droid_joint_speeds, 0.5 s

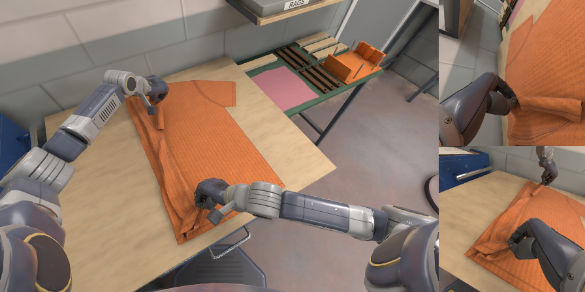R joints 57 40 -125 119 20 -50 57, 273 55 177, -24 37 -90, 83 55 0, 0, tips 15 52 119, 18 58 125, 3 56 125, -12 53 121, -28 54 109. L joints 36 60 -69 56 57 -44 -41, 696 244 197, 31 27 -91, -68 73 -2, 0, tips 16 -46 121, 17 -59 126, 4 -55 124, -13 -51 122, -28 -53 110. Torso joints 659. Base. Head 0 57. Camera 103 1 775, 54 0 -84, 0 -100 0

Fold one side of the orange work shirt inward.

[-0.06, -0.03, 0.07, 0.01, 0.01, -0.09, 0.00, 1.00, 0.000, 0.000, 0.000, 0.000, 0.000, 0.000, 0.000, 0.000, 0.000, 0.000, 0.000, 0.000, 0.000, 0.000, 0.000, 0.02, 0.02, 0.02, 0.04, 0.02, -0.04, 0.00, 1.00, 0.000, 0.000, 0.000, 0.000, 0.000, 0.000, 0.000, 0.000, 0.000, 0.000, 0.000, 0.000, 0.000, 0.000, 0.000, 0.000, 0.000, 0.000, 0.000, 0.00, 0.00]
